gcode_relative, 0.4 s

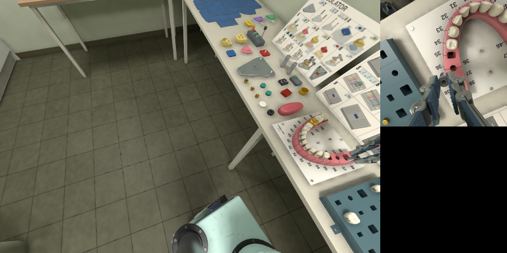R 515 63 129, -1 0 -100, 43 90 -1, 16. Base. Camera -47 193 614, 24 43 -87, 87 -49 0

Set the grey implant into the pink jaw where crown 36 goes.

G91 G1 X8.8 Y13.0 Z-18.9 A-0.3 B-0.1 C6.9 S9.5
